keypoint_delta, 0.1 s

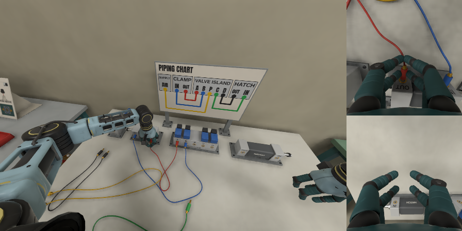R 465 470 112, 0 100 0, -98 0 19, 22, tips 19 -19 131, 19 19 131, -19 19 131, -19 -19 131. L -134 574 383, 0 100 -1, -100 0 7, 0, tips 18 5 131, 19 -7 131, -19 -12 130, -19 11 130. Base. Head 11 43. Camera 629, 0 68 73, 100 0 0

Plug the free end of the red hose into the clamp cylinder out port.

R500500501505501499496501500t500499500i500500500m500500500r500500500 L503500511499501501499501501t501473482i500538471m500536475r500464475 B500500500
